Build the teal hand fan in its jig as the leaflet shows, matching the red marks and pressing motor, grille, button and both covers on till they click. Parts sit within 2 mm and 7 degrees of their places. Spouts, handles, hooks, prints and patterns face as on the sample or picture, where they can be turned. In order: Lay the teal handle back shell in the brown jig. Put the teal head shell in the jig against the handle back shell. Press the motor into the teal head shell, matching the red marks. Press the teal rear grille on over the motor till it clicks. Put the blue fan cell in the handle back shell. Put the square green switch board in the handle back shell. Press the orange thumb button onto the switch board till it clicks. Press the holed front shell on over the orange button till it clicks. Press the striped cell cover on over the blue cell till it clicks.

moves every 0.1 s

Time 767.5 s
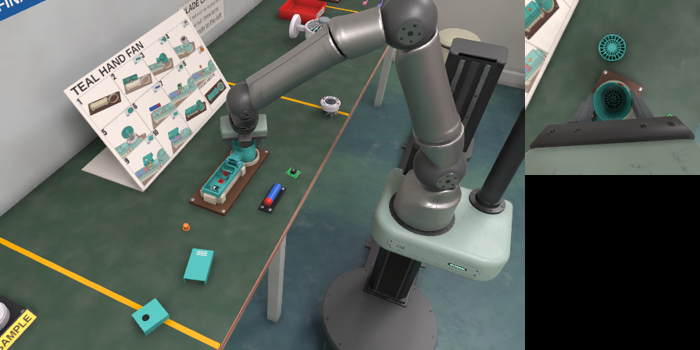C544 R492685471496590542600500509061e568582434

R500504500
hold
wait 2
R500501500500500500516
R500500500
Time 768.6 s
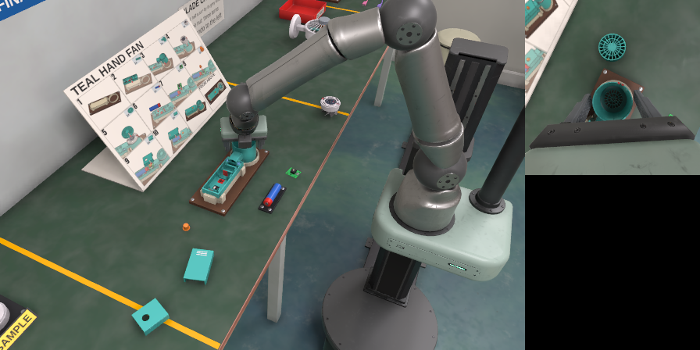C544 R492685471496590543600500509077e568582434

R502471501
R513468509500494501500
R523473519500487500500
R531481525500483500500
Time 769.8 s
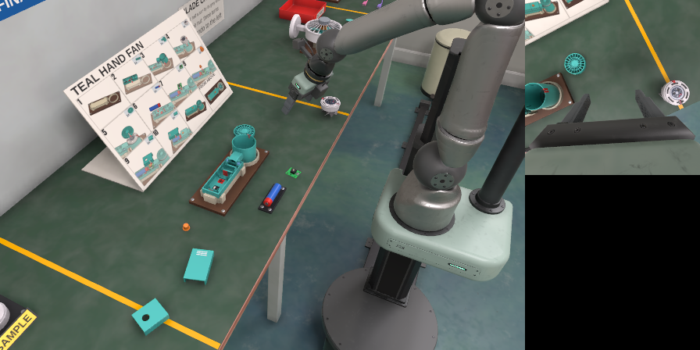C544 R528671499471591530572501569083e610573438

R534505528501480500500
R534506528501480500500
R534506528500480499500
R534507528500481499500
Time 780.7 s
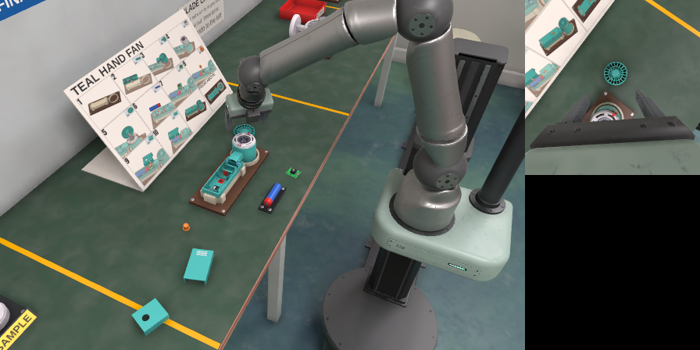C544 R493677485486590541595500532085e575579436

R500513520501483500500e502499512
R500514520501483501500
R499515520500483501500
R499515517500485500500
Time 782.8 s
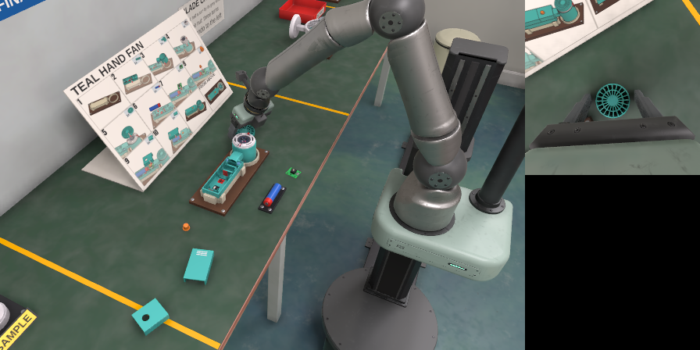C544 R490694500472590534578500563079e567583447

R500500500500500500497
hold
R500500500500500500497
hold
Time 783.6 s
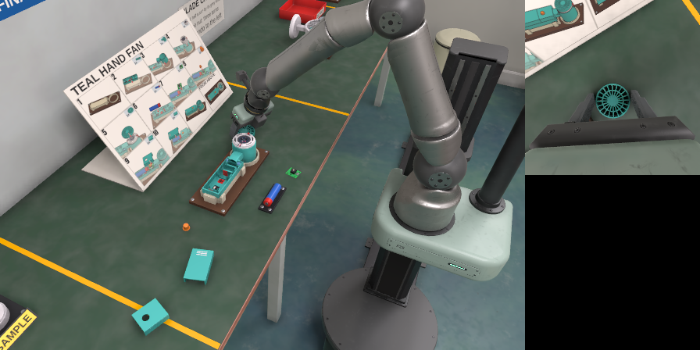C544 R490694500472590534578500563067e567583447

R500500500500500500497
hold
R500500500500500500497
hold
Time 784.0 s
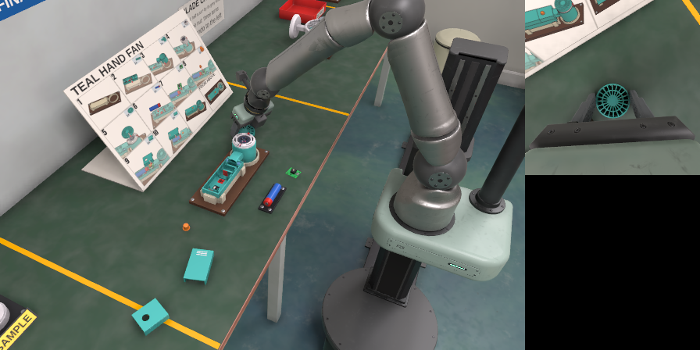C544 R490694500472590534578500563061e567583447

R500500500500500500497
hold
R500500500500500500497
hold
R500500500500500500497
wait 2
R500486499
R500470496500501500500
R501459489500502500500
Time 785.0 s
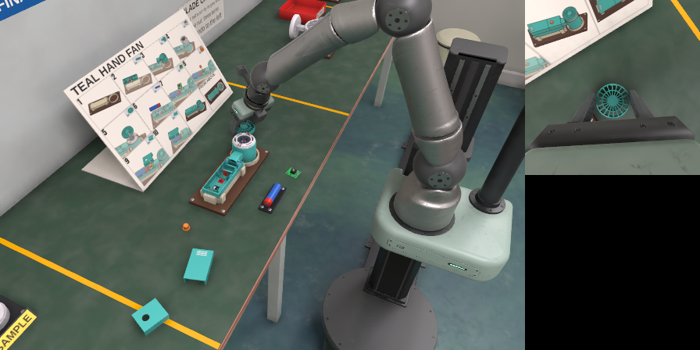C544 R490688499472590534578500562061e571581446

R500455480500502500500
R501460467500504500500
R502471457500505500500
R502486453500505500500
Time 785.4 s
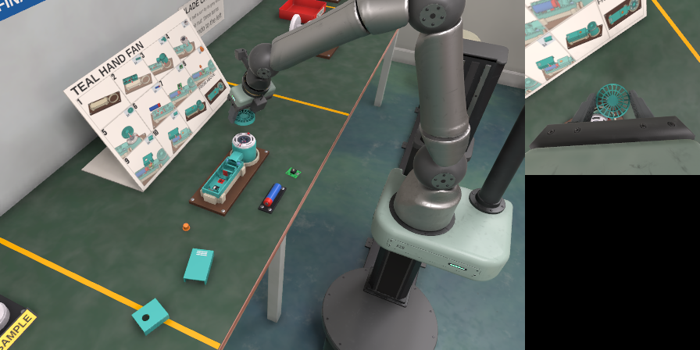C544 R490671486474590536581501558061e582577439

R502498455500506500500
R501508468
R501512482500502500500
R501510493
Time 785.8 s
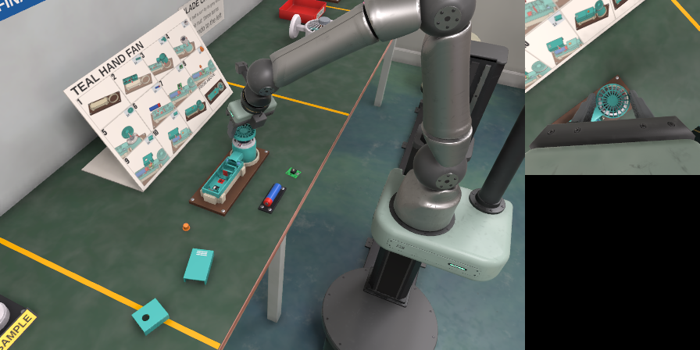C544 R491673471476589538585501553061e583576435

R500506498
hold
hold
hold
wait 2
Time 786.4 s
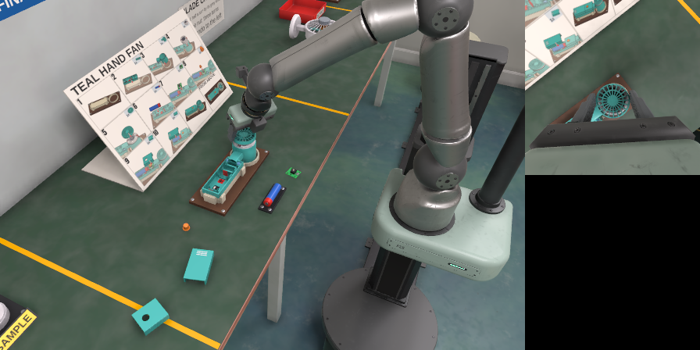C544 R491674471476590537585501553061e582576435

R500502500500500500493
R500504500
R500505500
R500504500
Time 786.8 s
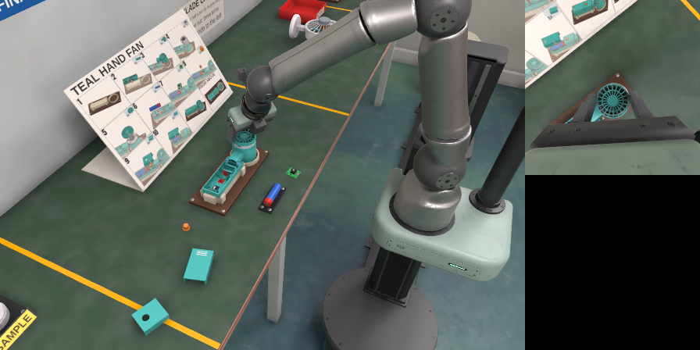C544 R491676471476590537585501553061e582577435

R500504500
R500505500
R500505500
hold
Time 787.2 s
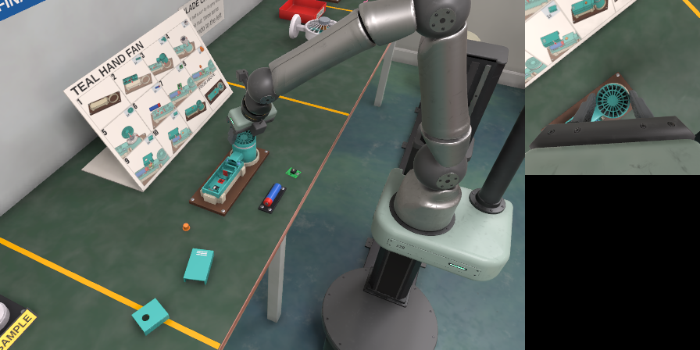C544 R491677471476589538585501553061e581577435

hold
R500502500
R500501500499500500513
hold
hold
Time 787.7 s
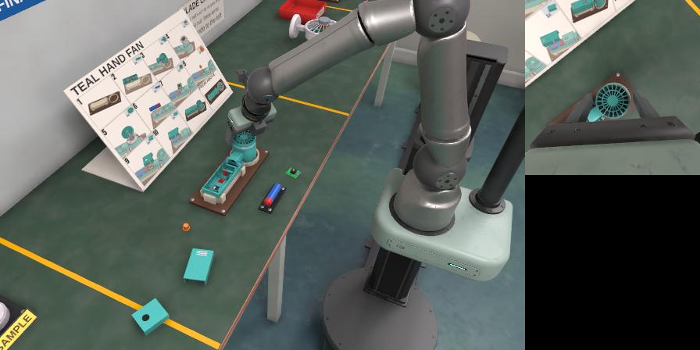C544 R491677471476590537585501553074e581577435

R500499500
hold
hold
hold
R502492497499502499500
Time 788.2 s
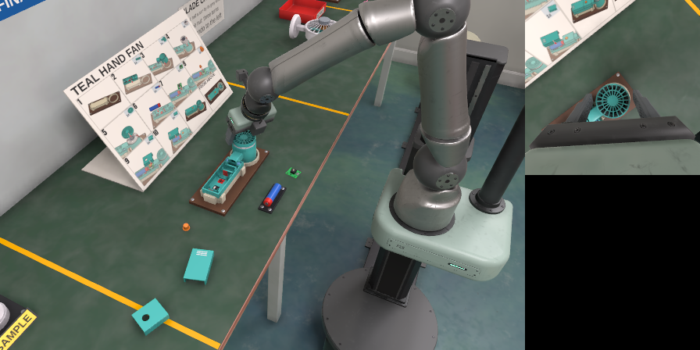C544 R491677471476590537585501553074e581577435

R504486494496505497500
R506489489493509496500
R508497485491512495468
R510501483489514495500
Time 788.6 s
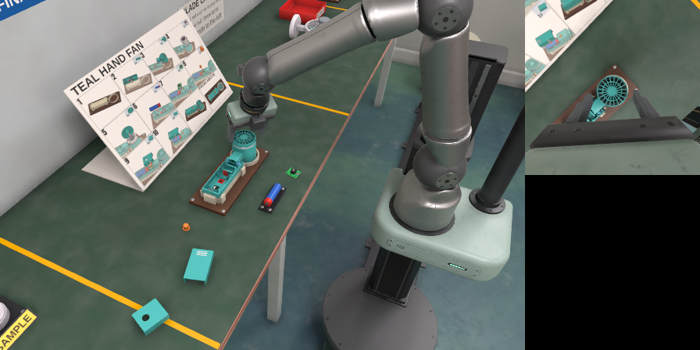C544 R494673466485594531591501541074e582576435

R510502483488514495500
R510503483488514496500e497501505
R510504482488514497500
R510503483488514497500
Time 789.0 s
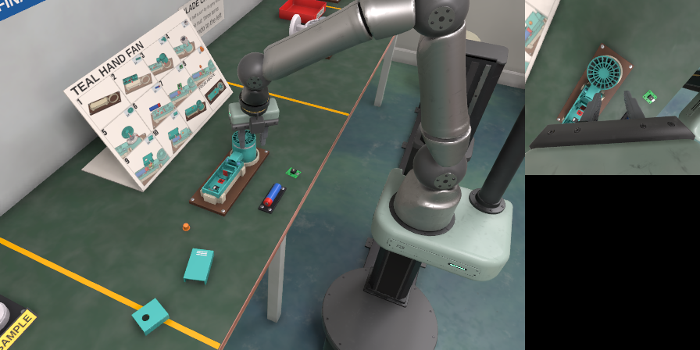C544 R498674459496599515598501520042e581577436

R510504482487514498500
R510505483487514499500
R511505483487514499500
R511506482487514500500
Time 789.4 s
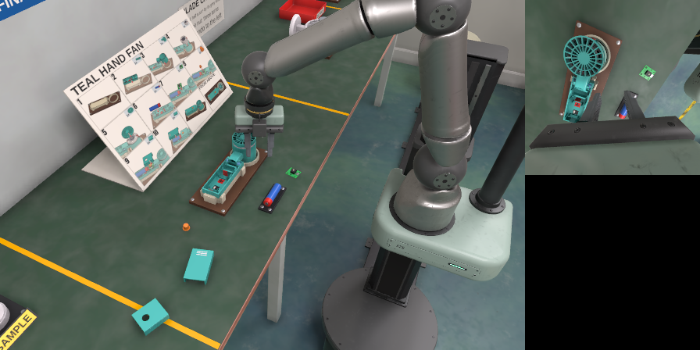C544 R502675452499600498600501502042e582576437

R510506482488514501500
R510506482488514501500
R509507482487514502500
R510508481488514503500
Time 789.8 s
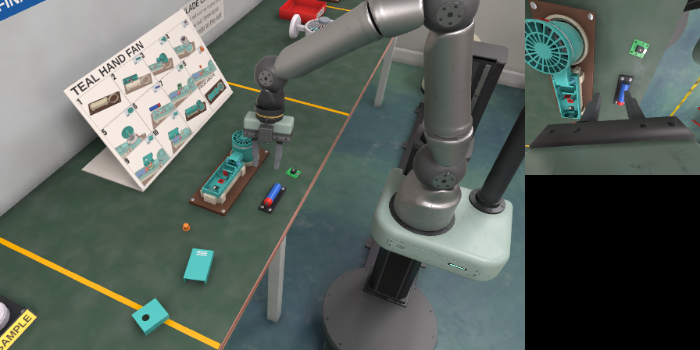C544 R507679442494597477597500477042e586575437

R510508482488513503500
R508508483489512503500
R506510486492510503500
R504510488495506502500
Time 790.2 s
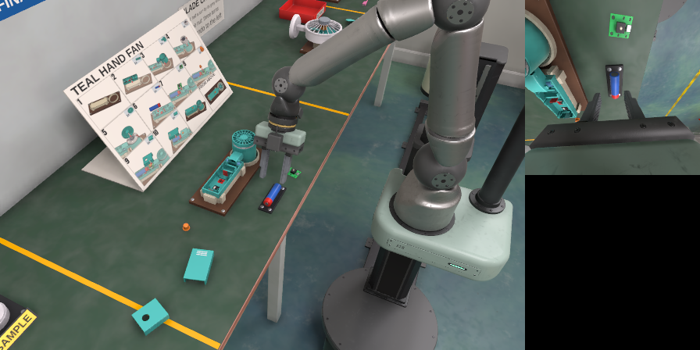C544 R511683435484592465591500459042e590575437

R501509493497503501500
R500506496
R500503498
hold
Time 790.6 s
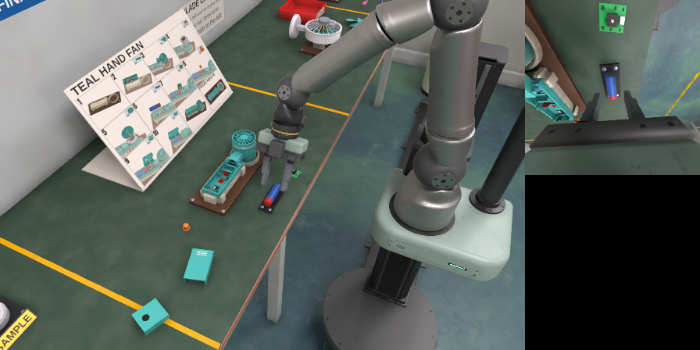C544 R511685433482591463590500457042e589575437

hold
hold
R498505498
R497511496
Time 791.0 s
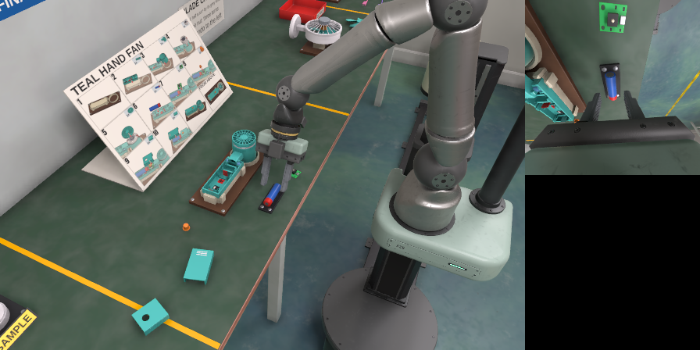C544 R511686433482591463590500457042e588575437

R498512495
R499509496
R499506498
R499503499500500500470
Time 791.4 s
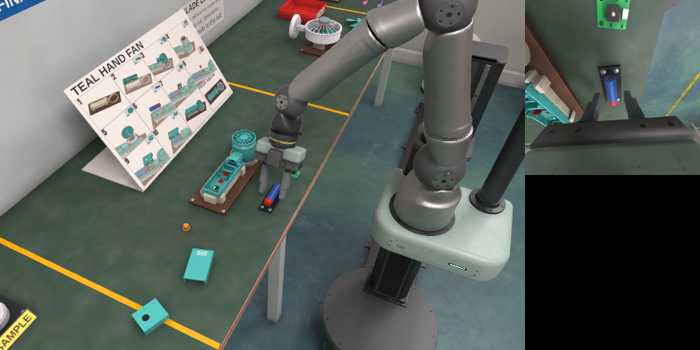C544 R510691431483591463590500457042e585576438

hold
R500500499
hold
R500500500
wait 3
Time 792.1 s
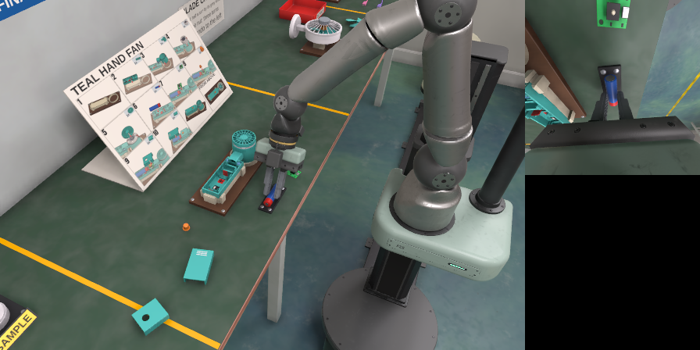C544 R510691431483591463590500457017e585576438

R499490501500497500500
R497480501500493500500
R496480501500488500500
R494486501500483500500
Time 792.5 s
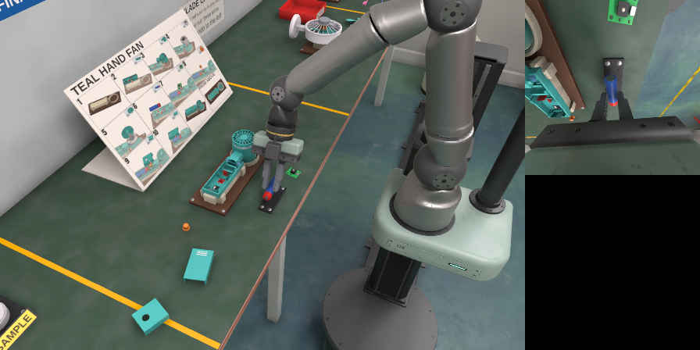C544 R509684431486591461594500467017e586575437

R493490502500481500500
R493492502500481500500
R493493501500481500500
R493494501499481500500
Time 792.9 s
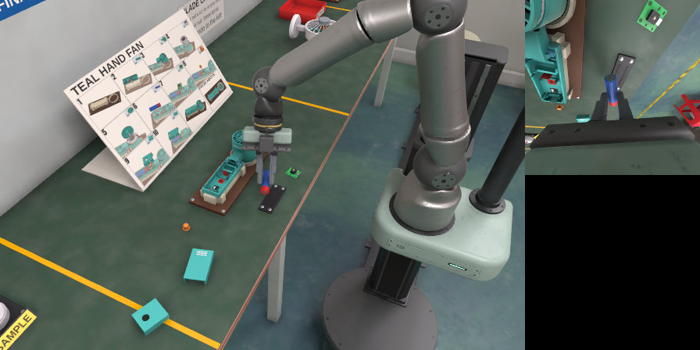C544 R506681432498591459600500495017e580577438

R493495502500481500500
R493496502500481500500
R493496501500481500500e484506506
R493496502500481500500
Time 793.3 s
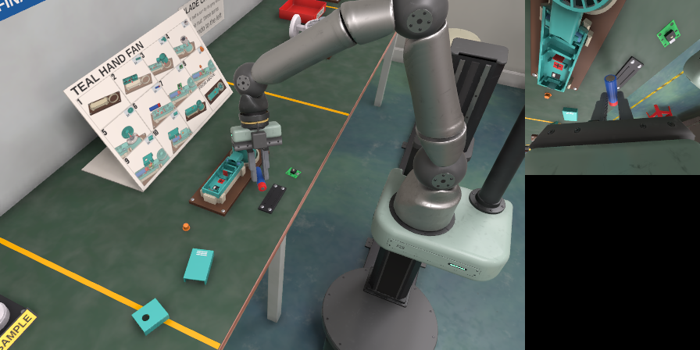C544 R503679432509591460598500521017e573580440

R493497502500481500500
R493498501500481500500
R493497501500481500500
R494497502500481500500
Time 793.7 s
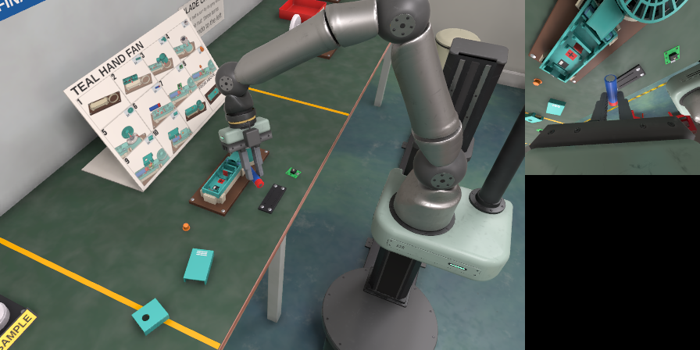C544 R500677433520591464587500549017e566583441

R494498502500481500500
R493498501500481500500
R493498501500481500500
R493498502500481500500
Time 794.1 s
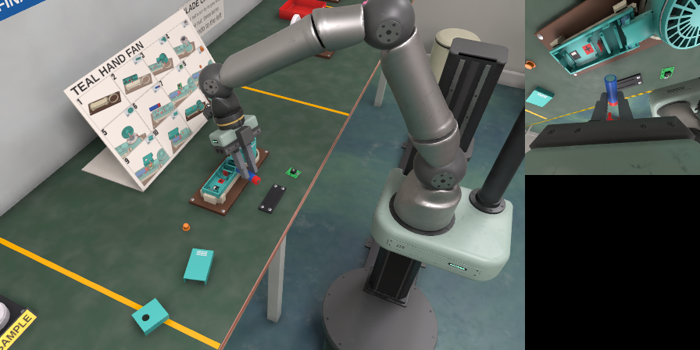C544 R497676434531591473566500575017e561586441

R493498502500481500500
R493498502500482500500
R494499502500481500500
R493499501500481500500
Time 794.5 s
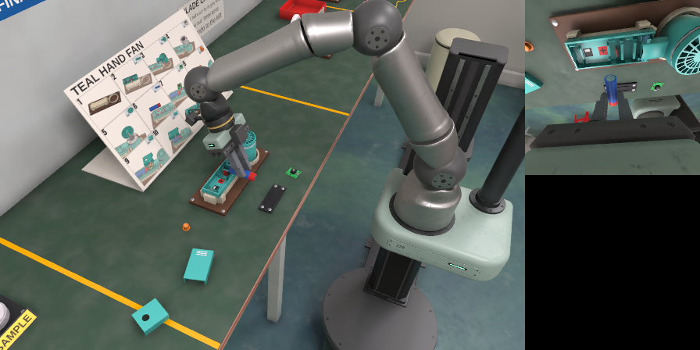C544 R494675435537591481546500589017e556589440

R493499501500481500500
R493499502500481500500
R493499502500481500500
R494500501500481500500
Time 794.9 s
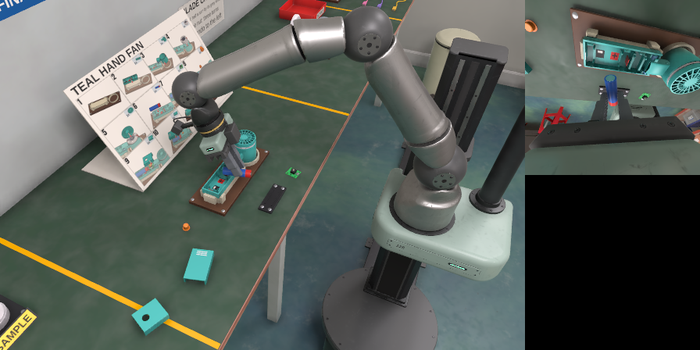C544 R491675436541591494514500599017e552591439

R493499501500481500500
R493499502501481500500e494505500
R493500502500481500500
R494500502500481500500
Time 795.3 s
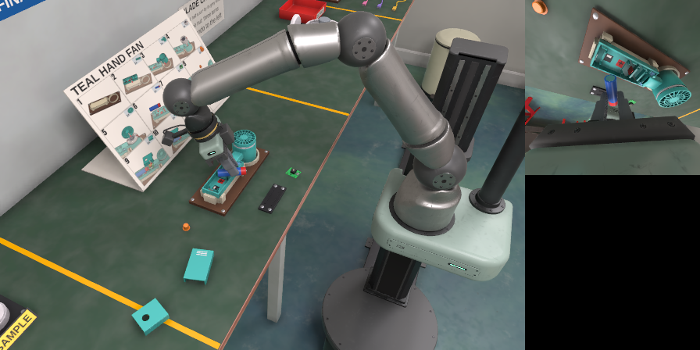C544 R488675436541591506484500599017e549593439

R493500501500481500500
R493500501500481500500
R493500502500481500500
R493500502500481500500
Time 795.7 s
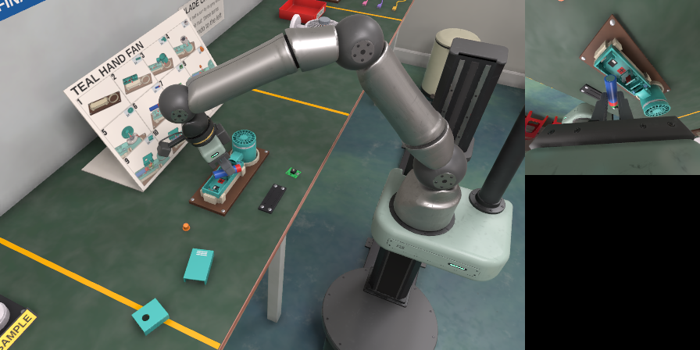C544 R485675437538591517459500591017e548594437

R493501502500481500500
R494501501500481500500
R494501501500481501500
R493501502500481501500
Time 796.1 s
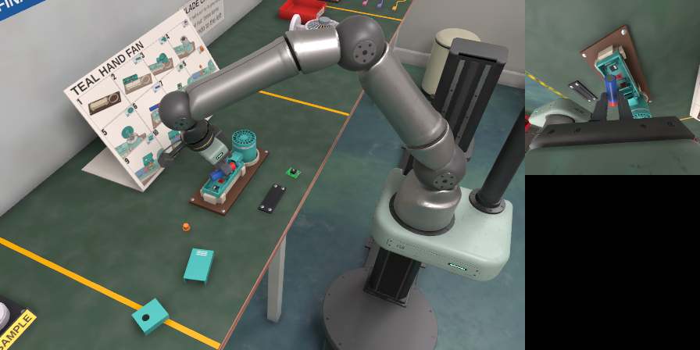C544 R482675438531591527434500576017e548594436

R493501502500481500500
R493502501500482500500
R494503501500483500500
R495504501500486500500
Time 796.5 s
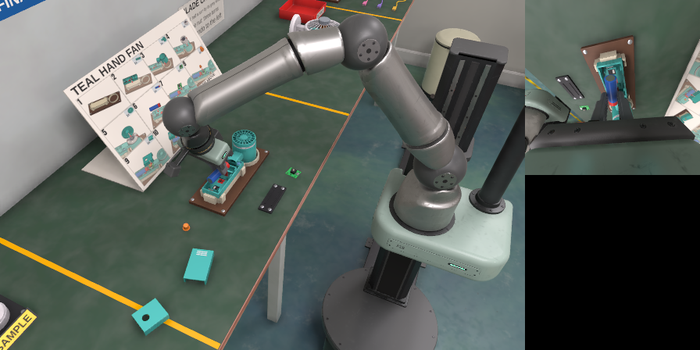C544 R479676438522591535416500554017e549593436

R497506501500491500500
R499508501500495500500
R500506500
R500503500
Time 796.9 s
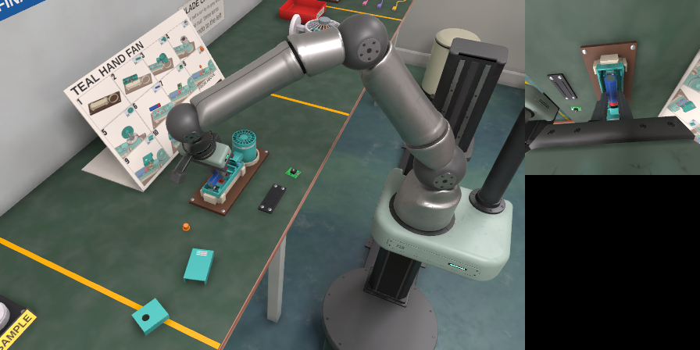C544 R478679439518591537410500543017e549593436

hold
hold
hold
R500501500
R500503500
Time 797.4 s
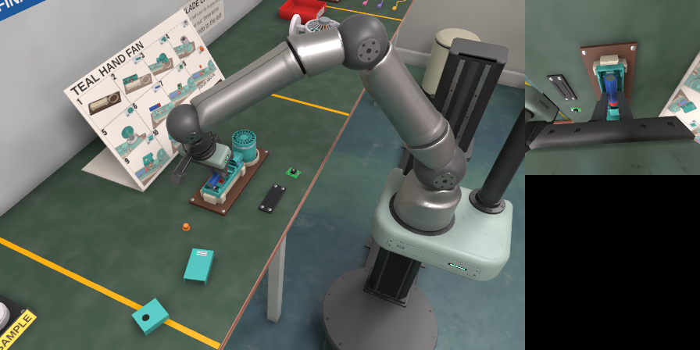C544 R478680439518591537410500543017e549593436

R500504500
R500505500
R500505500
R500504500
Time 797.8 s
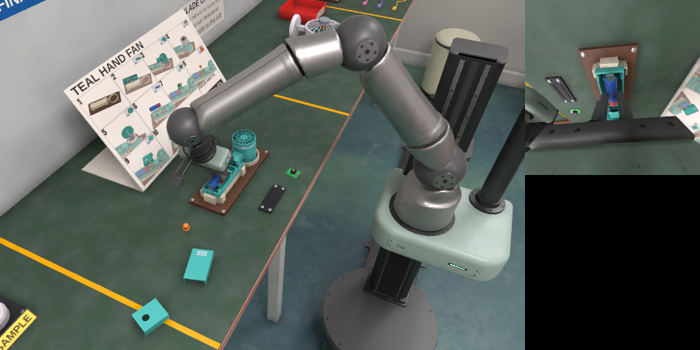C544 R478681439518591537410500543017e549594436

R500505499
R500506500
R500508500e498502504
R500509500
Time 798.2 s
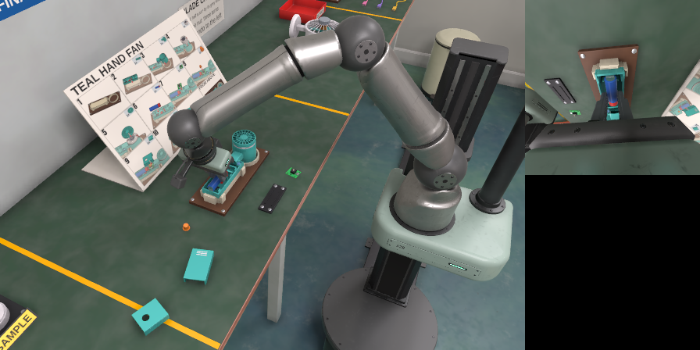C544 R478683439518591537410500543017e548594436

R500508500
hold
hold
hold
R501508500
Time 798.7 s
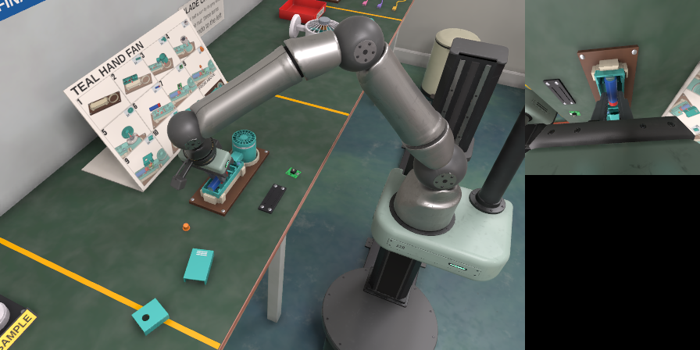C544 R478683439518591538410500543017e548594436

R501511500
hold
hold
R501505500
R501501500499500500510
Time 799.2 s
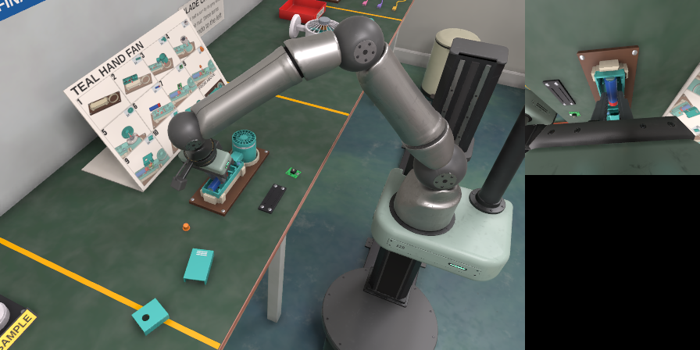C544 R478684439517591537410500543017e548594436

R501500500499500500509
hold
hold
hold
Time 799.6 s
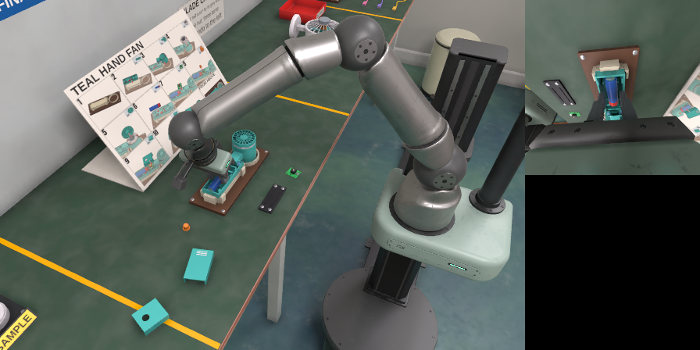C544 R478684439517591537410500543026e548594436

hold
hold
hold
R503489502499501500500
R509479504496501502500
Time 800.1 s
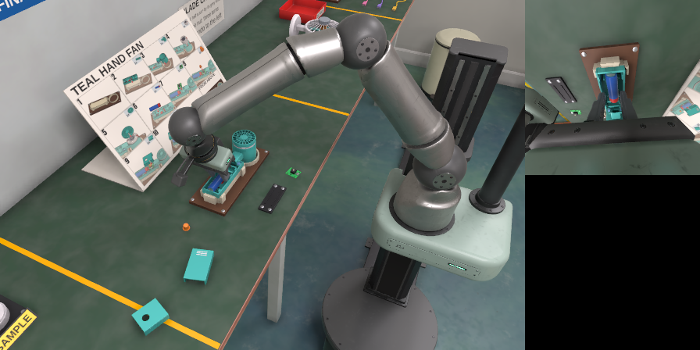C544 R478682439518591536410500544026e549593437

R521482508491502505500
R532491513486503507508
R536497515484503508500
R537501514484503508500
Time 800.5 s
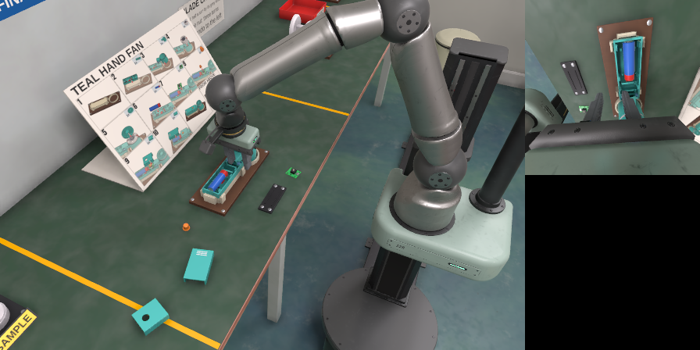C544 R491677444509598518412500547034e567582442

R536504514484504508500
R536505515484504508500
R536506515485503509500
R536508514485503509500
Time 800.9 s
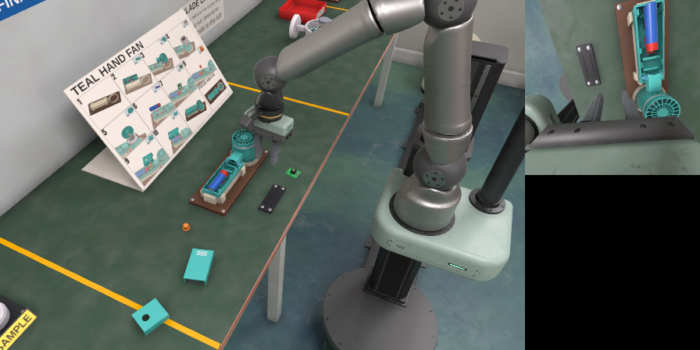C544 R509679451494599491415499552034e587576442

R536510513484504509500
R534511513485504509500
R530511511487503508500
R524512508489502507500
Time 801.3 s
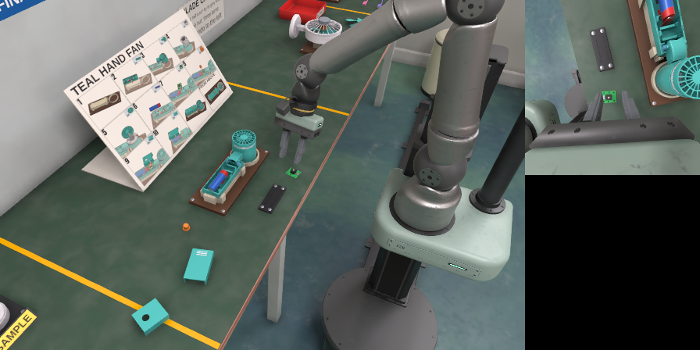C544 R522684456482595473418500557034e597574440

R514512504493501505500
R506511500
R501507498
hold
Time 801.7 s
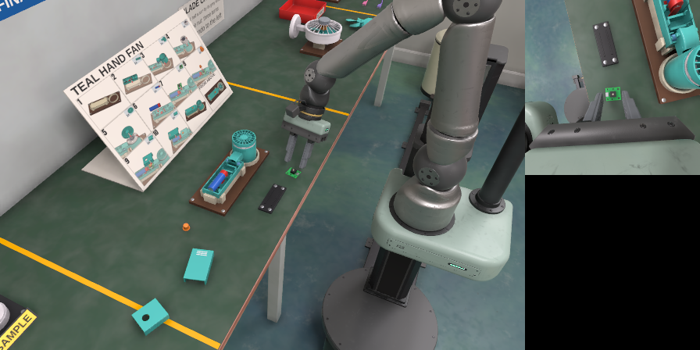C544 R526688457477592468418500557034e597574441

hold
hold
R498506498
R497511496
R497511495
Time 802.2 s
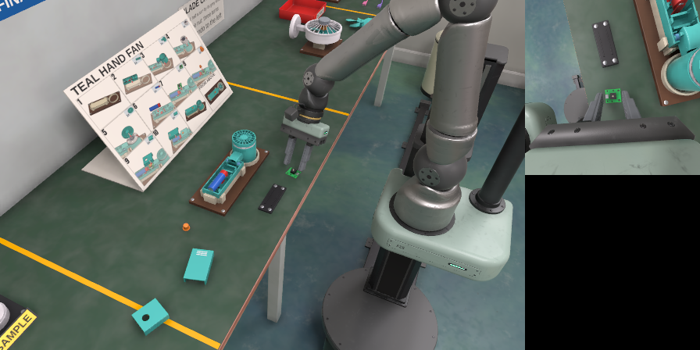C544 R525691456477592468418500557034e595574443

R498508496
R498505498
R499502500499500500474
R500501500
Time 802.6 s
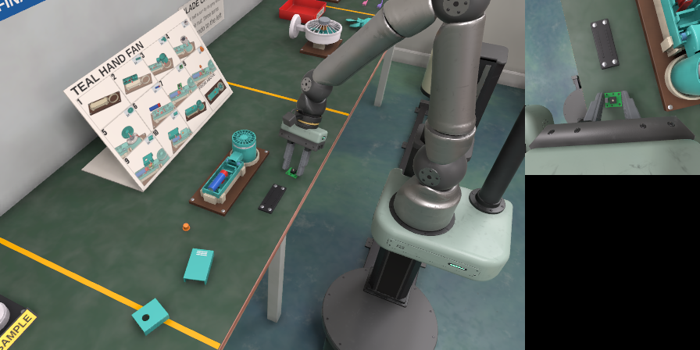C544 R524693455477592467418500557033e593575444

R500501500
hold
hold
R493491499
R485482498501498500500
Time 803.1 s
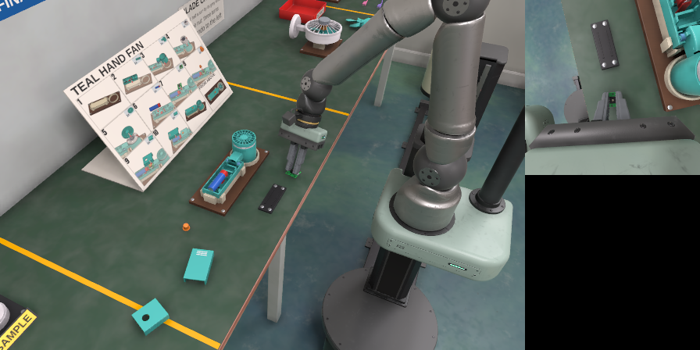C544 R524693454478592467418501557011e593575444

R475477496500497500500
R465477494500496500500
R458479493500496500500
R456481492500496500500
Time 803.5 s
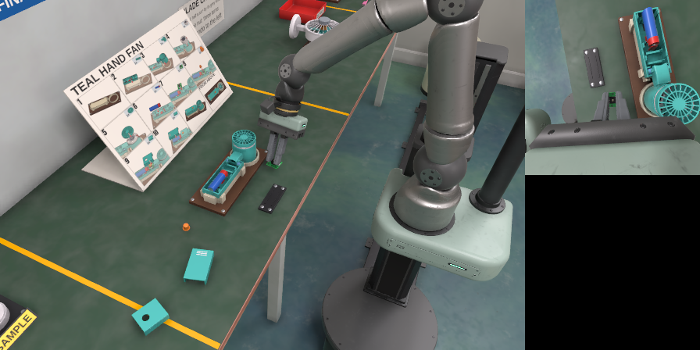C544 R509682452480592466415501552011e589575445

R455483493499495501500e476508514
R455486493499495501500e473510516
R458492493500496500500
R462499493500496500500
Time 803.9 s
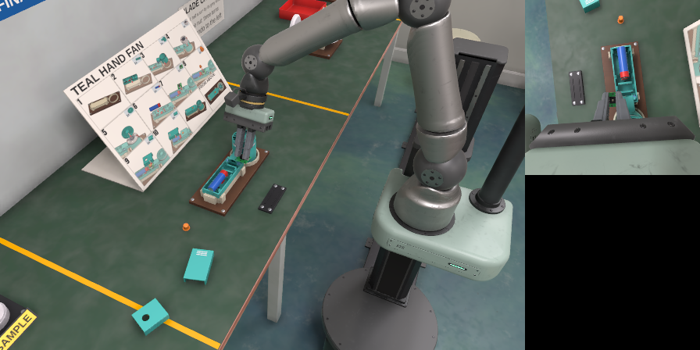C544 R489676449482592464411501546011e577580451

R476506496
R489511499
R497509499500500501500
R499506500
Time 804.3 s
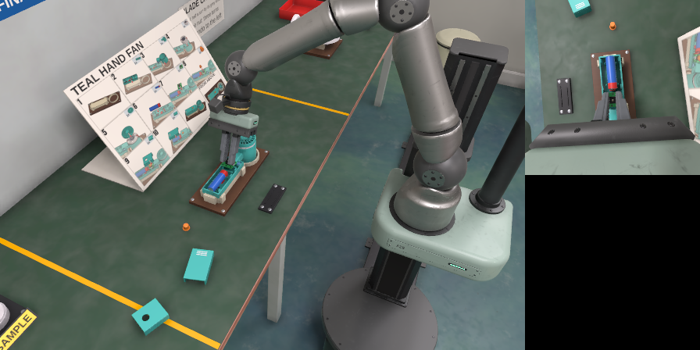C544 R482679448483592464410501544011e570583453

R500503500
hold
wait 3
R500501500
R500503500
